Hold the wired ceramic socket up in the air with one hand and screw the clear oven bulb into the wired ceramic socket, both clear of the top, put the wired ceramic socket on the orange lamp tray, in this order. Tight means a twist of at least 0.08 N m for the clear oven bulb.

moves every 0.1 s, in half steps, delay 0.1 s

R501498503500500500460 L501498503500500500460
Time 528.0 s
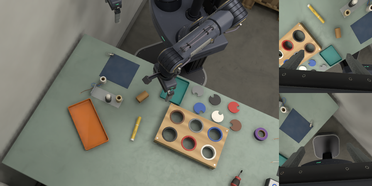C566 R490802481500600500460500591110e523739552 L545799385500600500460500592110e604736437

R499508497501502498460 L489512507497506505460
R499526490501508494460 L469534514496514511460
R496542484504514489500 L450556522494522519500
R494552478505516487460 L436570528492526526500
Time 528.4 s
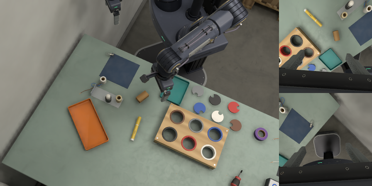C566 R490806479503600501463500593098e522740550 L540804387495600498466500594102e604736437

R494558474504518484460 L427574534492526530462
R494562474504518484466 L425576538493524533500
R494562474503518483500 L426574541493522535500
R494560474503518483500 L427568543495520536500
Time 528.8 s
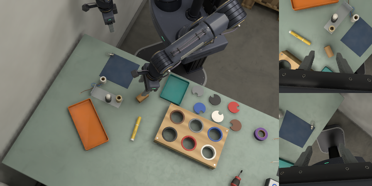C566 R488819473515599504476500597065e515746540 L525821394473596496484500599056e603737436

R494560474503518483500 L427564546495516536500
R494560474502518485500 L429560547497514537500
R494556474499518486500 L432556546500510537500
R493558475500518484500 L434554547500508537500
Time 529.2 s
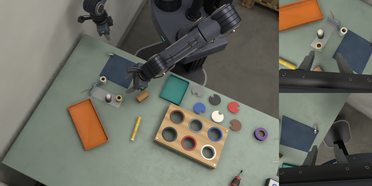C566 R487832467528596503489500599042e508754532 L509835403448585498496500600056e599739431

R494552478500516484500 L439546546499504534500
R496550479501516487500 L444542546499502534500
R496544479500514488500 L450536543499500530500
R497538482499512490500 L456528537498498527500
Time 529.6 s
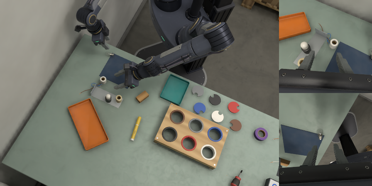C566 R486844461539592500501499600042e502764526 L495846413429570500499500600056e594748417

R496532486498510492500 L461520535499498525500
R499526490497508494500 L470516529500498521500
R501516494499506495500 L482510520500498512500
L492502509
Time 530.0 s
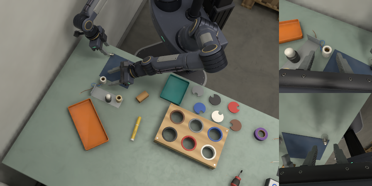C566 R485850458544590497508500600042e499771523 L488850418419559498498500600056e592763403

R501500503 L500498504501500503500
hold
hold
hold
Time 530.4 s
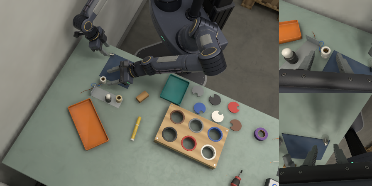C566 R485851458545589496509500600042e498772523 L487851419418557498498500600056e591766401

hold
R501498503
R501496505 L502496504
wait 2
L501498503
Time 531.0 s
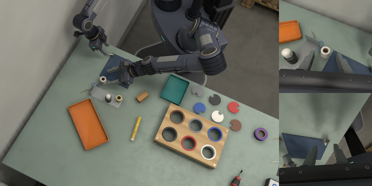C566 R485851458545589496509500600042e498771523 L487850419418557498498500600056e591765401

hold
R502502501 L498502503
R503516502 L487514502
R506532501 L477526503
R506536501 L474530501
R506530501 L476526502498500499500
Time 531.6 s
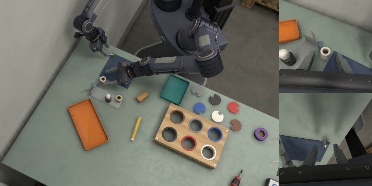C566 R486854458545589496509500600042e498773522 L485854420418557498498500600056e588768399

R506526501 L482522503
R505520503 L486516504
R503510502 L495508501
hold
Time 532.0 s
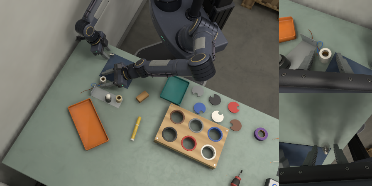C566 R487860458545589496509500600042e497775521 L480859420418557498498500600056e582773398

hold
R501498503500500500477 L502498501500500500467
hold
hold
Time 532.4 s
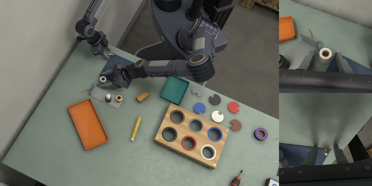C566 R487861458545589496509500600042e497775521 L480859420418558498498500600056e582774398

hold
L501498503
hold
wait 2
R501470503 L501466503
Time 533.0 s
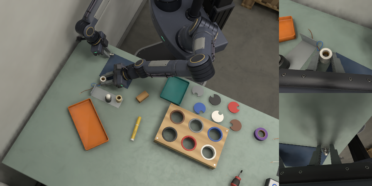C566 R487861458545589496509500600021e497775521 L480859420418558498498500600029e582774398

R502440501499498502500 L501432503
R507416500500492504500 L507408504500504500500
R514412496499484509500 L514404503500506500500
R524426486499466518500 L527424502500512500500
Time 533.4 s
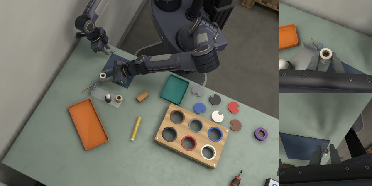C566 R487850457544590497507500600022e499770522 L480848420418558499499500600030e586763404

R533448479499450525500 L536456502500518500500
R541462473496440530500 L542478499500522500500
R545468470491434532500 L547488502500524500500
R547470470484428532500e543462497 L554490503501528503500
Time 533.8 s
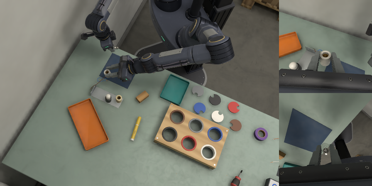C566 R493838453527596507474500596021e509762518 L487836419419558508510500599029e598756408

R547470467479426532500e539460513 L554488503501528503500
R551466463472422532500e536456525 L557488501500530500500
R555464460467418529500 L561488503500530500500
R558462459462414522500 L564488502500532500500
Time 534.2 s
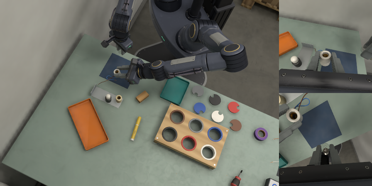C566 R504831445500600499426500567021e518753521 L499834420422558525531500595029e613762404

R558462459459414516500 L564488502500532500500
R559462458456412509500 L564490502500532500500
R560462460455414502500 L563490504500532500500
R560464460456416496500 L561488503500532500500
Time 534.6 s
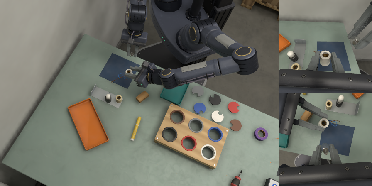C566 R517823435498594467400500507021e518747531 L513832419430558543552500585029e625767404

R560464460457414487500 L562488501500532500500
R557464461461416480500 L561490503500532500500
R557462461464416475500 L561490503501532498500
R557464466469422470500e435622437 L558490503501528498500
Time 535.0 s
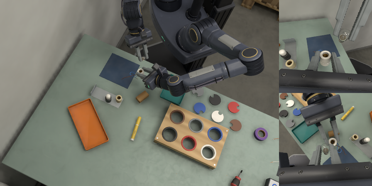C566 R530815426533579449416500445021e503758534 L527830419442558558571501570029e632770405

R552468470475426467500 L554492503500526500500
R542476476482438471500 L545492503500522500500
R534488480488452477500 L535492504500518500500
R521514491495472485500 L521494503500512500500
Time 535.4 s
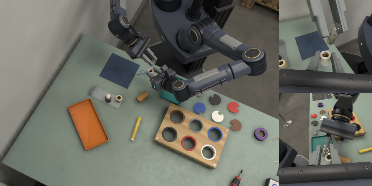C566 R539809420569561462452500412021e495781519 L537828419453558567582501557029e635771406

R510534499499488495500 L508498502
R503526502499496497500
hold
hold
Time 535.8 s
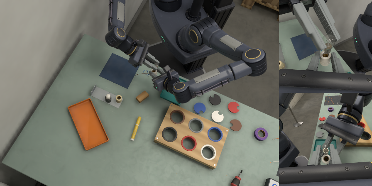C566 R543813418581553473469500405021e496789512 L541828419458558570586500551029e636771405

hold
hold
L502520517503516502500
L502544529508532502500
R501500503 L501560535510540503500
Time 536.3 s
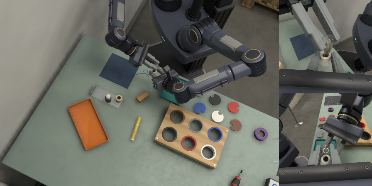C566 R543813418581553473469500405021e496789512 L541829421461557572588500547029e635773404

L500568537510540503500
L502566529508530502500
L502562517503518502500
L502552508
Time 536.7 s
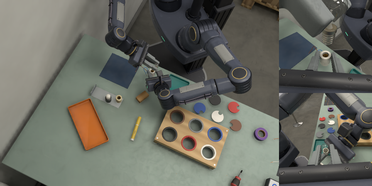C566 R543813418581553473468500405021e496789512 L541842427480551584597500524029e625789392

L502540504
L501530503
L501522503
L503514499
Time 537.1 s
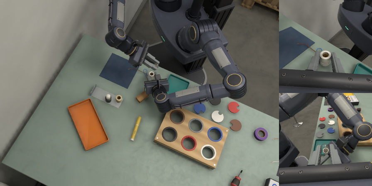C566 R543813418581553473468500405021e496789512 L541853428484550585598500519029e623795390

L505506496500500500513
hold
hold
L503500499
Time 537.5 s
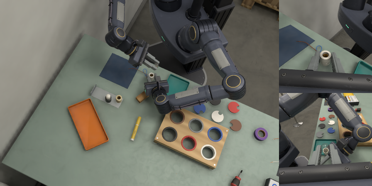C566 R543813418581553473468500405021e496789512 L541855427484549586598500519030e623797389

L502500501498500499500
L500506504494500499500
L499512506489500498500
L500514507488500497500
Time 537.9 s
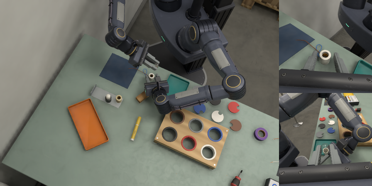C566 R543813418581553473469500405021e496789512 L541856427484551584598500519042e622796390

L501514505489500498500
hold
L501502503497500501500
hold
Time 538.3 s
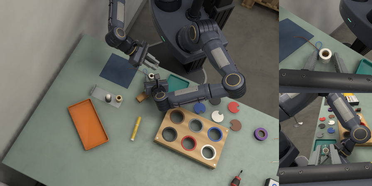C566 R543813418581553473468500405021e496789512 L541859428485557581598500519042e622795390

L501498503
L501498503500500500482
hold
hold
hold
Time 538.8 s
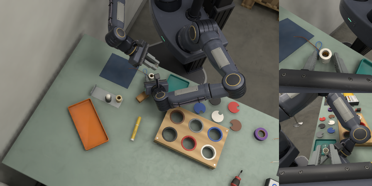C566 R543813418581553473468500405021e496789512 L541859428484557581598500519041e622794390

hold
hold
L501494503500500500494
L501472503
L502446501498498499500
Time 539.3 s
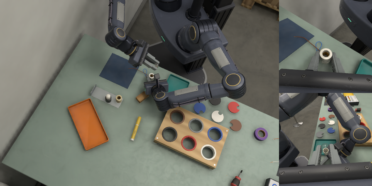C566 R543813418581553473468500405021e496789512 L541859428484557581598500519029e622794390

L501424491498488499500
L499416481500476500500
L499420474502464501500
L498434471502460501500
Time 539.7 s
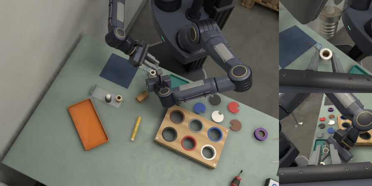C566 R543813418581553473469500405021e496789512 L541844426477558578596500528029e627783395

L498444476502468501500
L498450483502478501500
L500458493
L500466500500496500500
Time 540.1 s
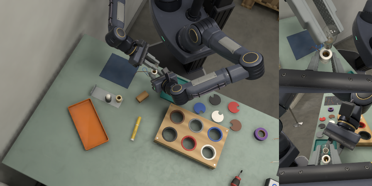C566 R543813418581553473469500405021e496789512 L541832420459557571587500550029e634773404

L501480503
L502492504
hold
hold
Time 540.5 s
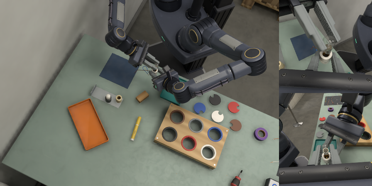C566 R543813418581553473469500405021e496789512 L541828420458557571586500551029e635771406

hold
R500504504501500503500
R497508505
R498512503501500503500
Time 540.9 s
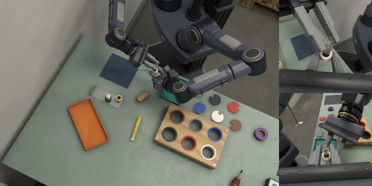C566 R543814418580554473469500405021e496789512 L541828420458557571586500551029e635771406

R498516503
R501516503
R501514503
R501512503
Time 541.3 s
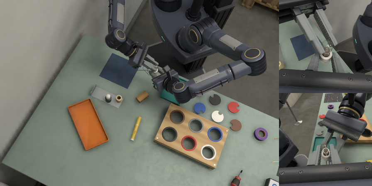C566 R542817418580555474469500405021e496790512 L541828420458557571586500551029e635771406

R501508503500502500500
R501502503500514500500
R501500503500528500500
R501500503500540500500
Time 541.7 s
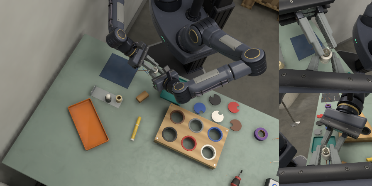C566 R542819418578554470464500407021e494790514 L541828420458557571586500551029e635771406

R501500503500546500500
R499500502501550503500
R500502500502550501500
R500502500502550501500
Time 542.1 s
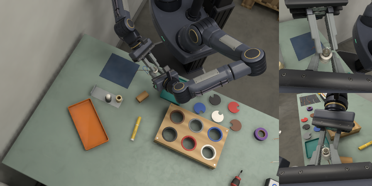C566 R542819418562555443432500426021e491781526 L541828420458557571586500551029e635771405

R499502502502550501500
R501500503502548501500
R499502502502544501500
R500500500502536501500
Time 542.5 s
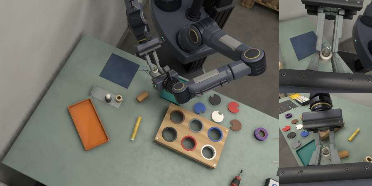C566 R542819418537554425410500456021e498764533 L541828420459557571586499551029e635771405

R499500502502526501512
hold
R501500503502504501500
R502500501
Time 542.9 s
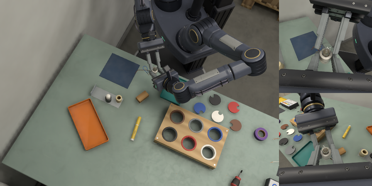C566 R542819418525555420405500470033e510752533 L541828420458557571586500551029e635771405

R504498500502498501500
R502498501510488503500
R501498503519480506500
R500498504526474510500
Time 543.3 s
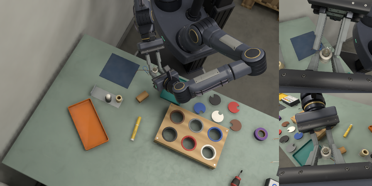C566 R542819417527558423406500467033e510753532 L541827420458557571586500551029e635771406

R504496505529468514500
R502496504529466517500
R502498504530466520500
R502498504531464522500
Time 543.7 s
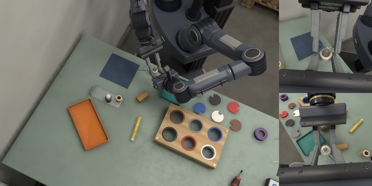C566 R542819418535577447417500445033e509757526 L541828420458557571586500551029e635771406

R501498505530464524500
R501498505529460530500
R501498505528452535500
R501498505527440541500
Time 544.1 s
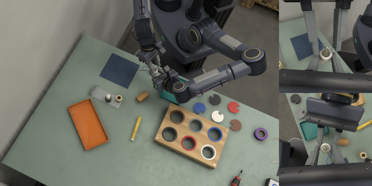C566 R542819418529592475437499423033e516761513 L541828420458557571586500551029e635771406

R499498506522426545500
R500496504514412540500
R500496504506404534500
R500498504501396522500
